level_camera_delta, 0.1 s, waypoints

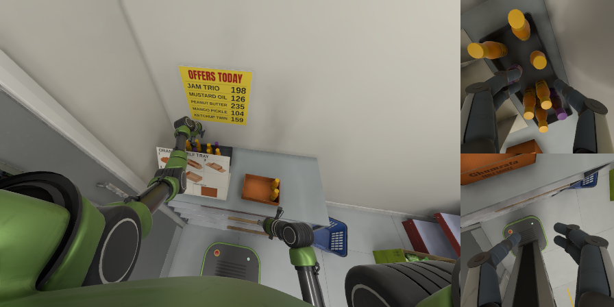R 193 786 130, 17 98 12, 91 -11 -40, 53, tips 0 -36 145, 12 34 147, -12 34 147. L -217 795 678, -6 99 12, 61 -6 79, 53, tips 0 36 145, 12 -35 146, -12 -35 146. Base. Camera 948, 0 82 58, 100 0 0

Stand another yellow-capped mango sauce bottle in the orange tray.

R500500500500500500499t500500500i500500500m500500500 L482501517504484503499t500500500i500499500m500500500 B500500500
